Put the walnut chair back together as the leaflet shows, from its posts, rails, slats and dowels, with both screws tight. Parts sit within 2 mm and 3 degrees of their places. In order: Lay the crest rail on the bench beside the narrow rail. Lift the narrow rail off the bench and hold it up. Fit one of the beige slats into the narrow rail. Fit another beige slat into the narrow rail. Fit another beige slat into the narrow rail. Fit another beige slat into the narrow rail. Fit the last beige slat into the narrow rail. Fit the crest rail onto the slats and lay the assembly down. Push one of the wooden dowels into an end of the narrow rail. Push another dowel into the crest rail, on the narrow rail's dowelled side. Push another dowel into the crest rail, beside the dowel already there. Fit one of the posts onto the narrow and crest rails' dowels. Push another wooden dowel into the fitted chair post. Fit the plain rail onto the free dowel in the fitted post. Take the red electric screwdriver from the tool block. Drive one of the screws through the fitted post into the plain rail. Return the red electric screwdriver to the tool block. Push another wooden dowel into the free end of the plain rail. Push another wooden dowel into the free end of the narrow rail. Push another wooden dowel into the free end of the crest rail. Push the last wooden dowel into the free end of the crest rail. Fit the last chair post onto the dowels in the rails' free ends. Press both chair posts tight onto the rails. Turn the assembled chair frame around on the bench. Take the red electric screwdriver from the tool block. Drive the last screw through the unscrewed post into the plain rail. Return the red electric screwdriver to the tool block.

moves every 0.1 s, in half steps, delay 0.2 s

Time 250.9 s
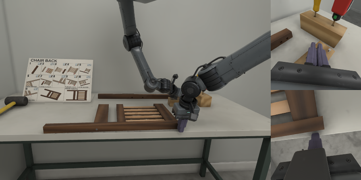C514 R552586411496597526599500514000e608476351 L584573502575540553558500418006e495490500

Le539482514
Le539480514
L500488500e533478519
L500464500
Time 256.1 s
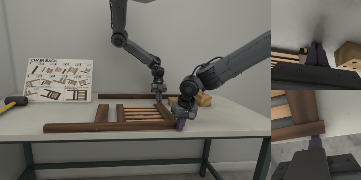C514 R551586413497597524599500513000e607477353 L541586493505592461599500513006e475485512

hold
hold
R499496508 L500500487
R501498502 L499500496494502500514
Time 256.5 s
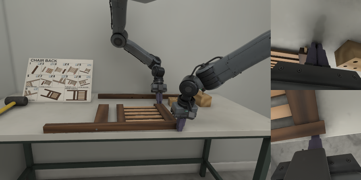C514 R551586413497597523599500513000e607477353 L541586492505592461599500513006e474485511

R502498490 L499498498
R501494480 L499498498497500500500
R498468483
R491440492e520478483
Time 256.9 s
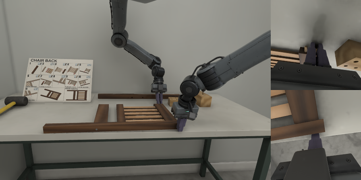C514 R552586411497597525599500513000e607477352 L541586492505591459599500513016e475485512

R476424497e517480486
R458426497e505492490 L500496503
R430454492e487516509 L498476507
R408482492e472536532 L496452514
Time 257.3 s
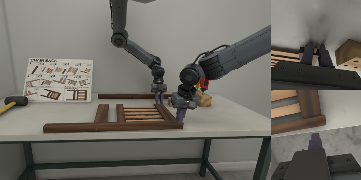C514 R548572409497597526599500513000e610473348 L541586492505591459599500513020e475485512

R398494492e461546550 L497428524501494502500
R400498491 L496418530504484505534
R403500488 L496440538507466508500
R409502489 L495472546509448513500
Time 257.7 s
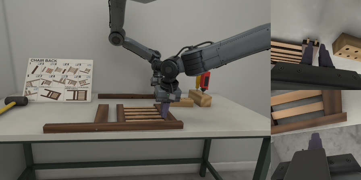C514 R528568408497597525599500513000e605479353 L541574496506592460599500516020e471482515

R424500491 L495492549510438515500
R448500495 L498500549510438515500
R473500497 L495502549510438515500e485504489
L495502549513438515500
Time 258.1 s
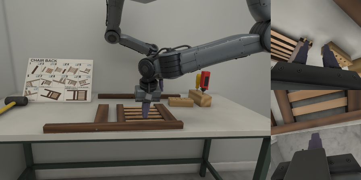C514 R510568406497597526599500513000e594487366 L540568506511595470584507553047e463479517

L494502548513438515500
L495502549513438515500
L493500551513438515500
L492500549512438514500
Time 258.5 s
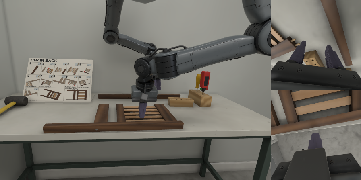C514 R508568405497597525599500513000e591489368 L538568517510598485549508587054e461480515

L491502548512440514500
L491506548510444515500
L496518538508462509500
L495530528504482505500
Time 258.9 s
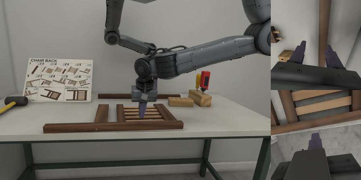C514 R508568405497597525599500513000e592489368 L536569528504600497504503600054e463481514

L495522512503494503500
L500506503501498502500
hold
hold
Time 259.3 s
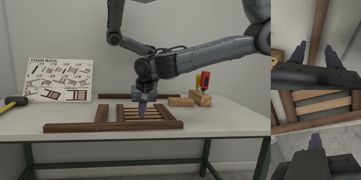C514 R508568405497597525599500513000e592489368 L536573532500600500490500600054e466482514

L499520498
L500542497
L502548496
L502542499
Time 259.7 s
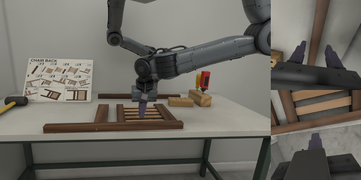C514 R508568406497597526599500513000e592489368 L536576532500600500490500600054e466483513

L500538500
L500532500
L499518498
hold
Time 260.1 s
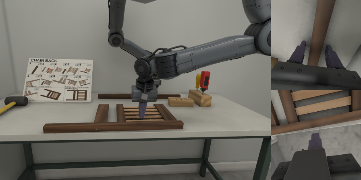C514 R508568406497597525599500513000e592489368 L536585532500600500491500600054e469484512

hold
L501500502500500500460
L501500502500500500460
L500500500500500500460
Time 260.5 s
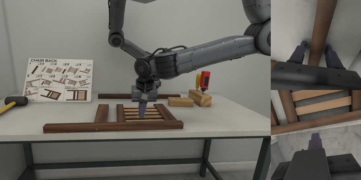C514 R508568406497597526599500513000e592489368 L536587532500600500490500600054e469484512

hold
L500500500500500500460
L500500500502500499465
hold
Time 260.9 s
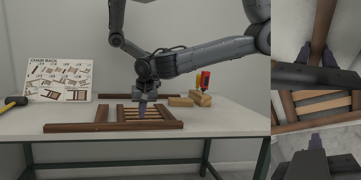C514 R508568405497597525599500513000e592489368 L536587532500600500490500600031e470484512

hold
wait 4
R500520497 L500476500
R500542497 L500452497
R499560498e480508486 L494434487498500501500
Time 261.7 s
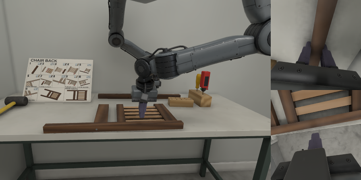C514 R508568406497597525599500513000e592489368 L536587532500600500490500600029e469484512

R501570502e473512478 L491424471
R500560503e470512471 L484424451
R498542501e477510480 L480430433500500503500e472496495
R501522502e489504494 L480432425e477482517
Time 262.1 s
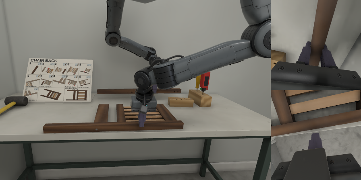C514 R508580405497597526599500513000e587491364 L535573529501600500490500599029e463483512

R503506503e497502500 L479432426e481466540
L467442425498502501500e479458547
L453462424e477454544
L437494433498500504500e466452537
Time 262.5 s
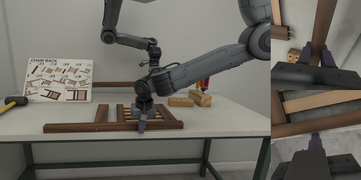C514 R508586406497597525599500513000e584492362 L531558513501600501489499599029e457479515

L426524450e449460517
L423548469e442468500
L426562482
L430568489500498503500
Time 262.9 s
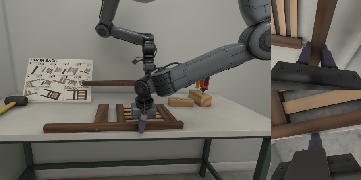C514 R508586406497597526599500513000e584492361 L518556499501600501488499599029e448469521

L431568491
L441566490
L456564488
L477558485
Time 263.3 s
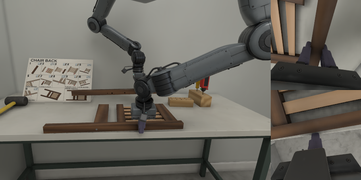C514 R508586406497597525599500513000e584492361 L503570496502600501488500599029e437463520

L491550484
L499536490
L499524496
L500512497
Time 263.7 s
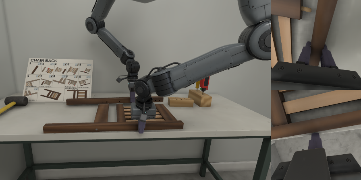C514 R508586406497597525599500513000e584492362 L497583493502600500488500599029e436467515

hold
hold
hold
R500500503 L499500496
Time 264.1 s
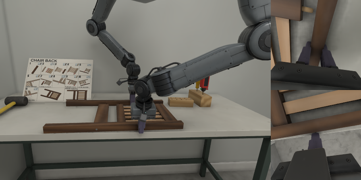C514 R508586406497597525599500513000e584492362 L497587492500600500488500599029e438469514

R498500507 L498500491
L499500490
L501500492
L503500495
L503500495
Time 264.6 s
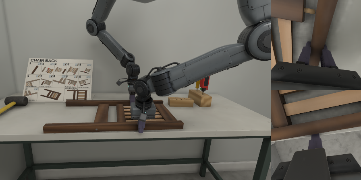C514 R508586407497597526599500513000e583492362 L497587491500600500488500599029e437469513

L506500495
hold
hold
L499500498
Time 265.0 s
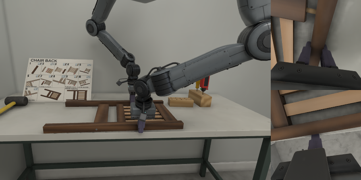C514 R508586407497597526599500513000e583492362 L497587490500600500487500599029e438470513

L497500497
L495502497
L493502495
L492502494
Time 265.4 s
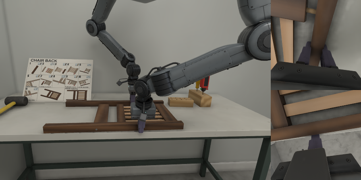C514 R508586407497597526599500513000e583492362 L498587490500600500488500599029e438470513

L493502495500500500500
L496502493
R497498505 L499500490
R498498513 L503500485
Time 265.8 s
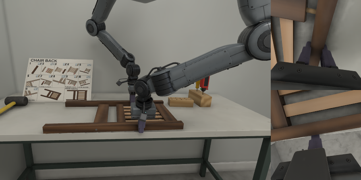C514 R508586407497597525599500513000e583492362 L497587490500600500487500599029e437470513

R497498518 L503502479
R498496525 L503502476
R499494533 L504502470
R499494538 L504502465
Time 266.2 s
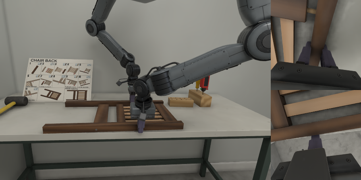C514 R508586407497597524599500513000e583492361 L497586489500600501487499599029e437470512

R497494545 L506502461
R496492551 L506502455
R496492556 L506502452
R495492562 L507502447
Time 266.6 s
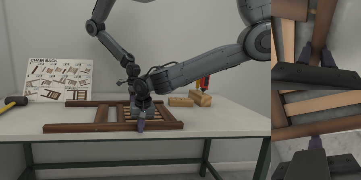C514 R508586407498598521599499514000e582493361 L497586489500600502487498599030e437470512

R497490564
hold
hold
hold
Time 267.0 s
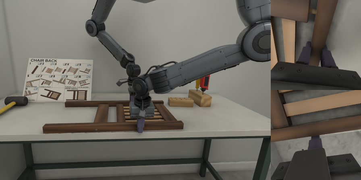C514 R507586407498598518599499515000e581493360 L497587489500600503487497599030e437470512

R496494551 L505500459
R497494537 L503500473
R498496523 L501500486
R501500510 L500502497496500498514
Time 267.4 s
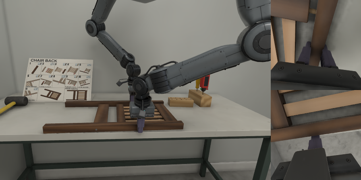C514 R507586407498598519599499514000e581493360 L497587489500600502487498599030e437470512

R507502496 L500502500
R518502487
R550502491e531486468
R580500505
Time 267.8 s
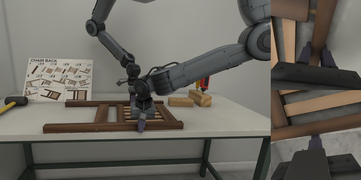C514 R508586406497597525599500513000e583492361 L498587489500600500487500599032e437470512

R600500512
R605500515 L501496502
R605500515e556460473 L498476501
R604500514e551460480 L501454502500502500460
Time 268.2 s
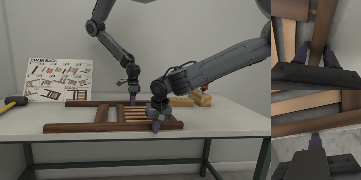C514 R526586407497597525599500513000e592487353 L498587489500600500487500599044e437470512

R598500516e542464482 L518444508499512498460
R583500513e534470487 L536448514497526497460
R553500515 L551468519495544494500
R526500518 L557488520493558492471
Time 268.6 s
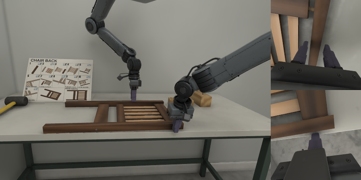C514 R548586410497597526599500513000e603479348 L500577490501600500494501600036e436466515

R505500512 L558498519492564491500
L559500520492564491500
L561500522492564491500
L559500520492564491500
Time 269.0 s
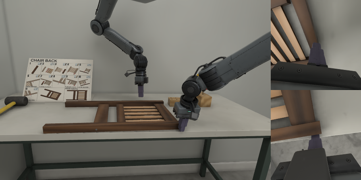C514 R553586413497597525599500513000e605477348 L513574494506600493537504593000e443467520

R500500500 L559500520492564491500
L559500520492564491500
L558498519494566490500
L557500520495564491500
